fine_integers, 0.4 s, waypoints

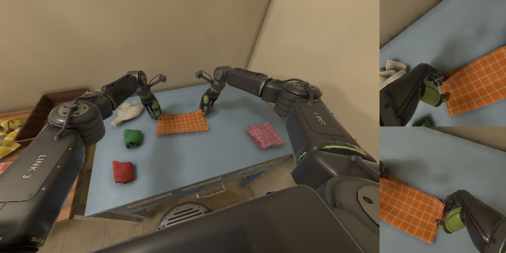R 558 -218 855, -53 38 -76, 80 -6 -59, 28, tips 15 25 124, 21 68 125, 4 68 125, -13 68 122, -28 71 109. L 587 11 855, -60 -15 -79, -80 6 59, 26, tips 15 -26 124, 21 -67 126, 4 -67 125, -12 -67 121, -28 -70 109. Base. Head -15 52. Camera 97 -21 1374, 59 -16 -79, -26 -97 0
55817,-21821,85509,-18856,-15549,2259,2771,1499,2528,12431,2093,6774,12523,408,6825,12519,-1269,6835,12192,-2765,7050,10927,58708,1072,85455,17805,-18033,-4370,2565,1528,-2632,12429,2077,-6718,12551,404,-6676,12535,-1245,-6707,12137,-2768,-6964,10941,0,0,0,-2632,9090

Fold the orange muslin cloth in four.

55776,-21363,90966,-17379,-19030,2414,2755,1493,2540,12418,2071,6790,12527,411,6817,12522,-1274,6850,12194,-2765,7057,10925,58321,5192,91303,16989,-20889,-3468,2567,1532,-2612,12437,2054,-6776,12488,402,-6727,12534,-1231,-6792,12203,-2765,-6917,10944,-1,7,2,-2646,9090
